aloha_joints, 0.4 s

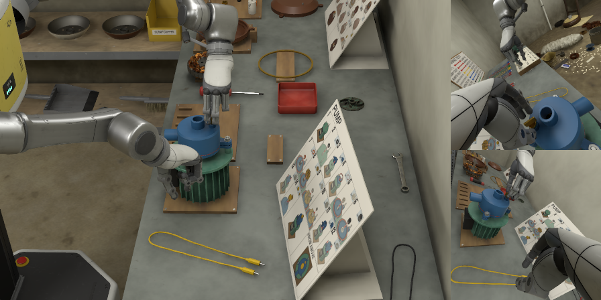R joints 94 90 -105 123 94 -30 4, 582 -328 225, 0 0 -100, 71 70 0, 9, tips 16 32 134, 17 69 136, 7 47 81, -11 44 71. L joints 98 41 -91 94 124 -40 -29, 631 -47 234, -4 -4 -100, -4 100 -4, 26, tips 15 -30 134, 26 -72 135, 7 -72 135, -11 -43 71. Torso joints 723. Base. Camera 798 -1569 1246, -7 80 -59, 100 6 -4
[1.715, 0.714, -1.590, 1.643, 2.163, -0.696, -0.504, 0.25, 0.015, -0.030, 0.134, 0.026, -0.072, 0.135, 0.007, -0.072, 0.135, -0.011, -0.043, 0.071, 1.642, 1.579, -1.830, 2.153, 1.637, -0.524, 0.074, 0.09, 0.016, 0.032, 0.134, 0.017, 0.069, 0.136, 0.007, 0.047, 0.081, -0.011, 0.044, 0.071, 0.723, 0.000, 0.000, 0.000]

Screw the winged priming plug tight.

[1.719, 0.716, -1.583, 1.641, 2.166, -0.705, -0.502, 0.25, 0.015, -0.030, 0.134, 0.026, -0.072, 0.135, 0.007, -0.071, 0.135, -0.011, -0.043, 0.071, 1.642, 1.579, -1.830, 2.153, 1.637, -0.524, 0.074, 0.09, 0.015, 0.033, 0.134, 0.016, 0.069, 0.136, 0.007, 0.047, 0.081, -0.011, 0.044, 0.070, 0.723, 0.000, 0.000, 0.000]
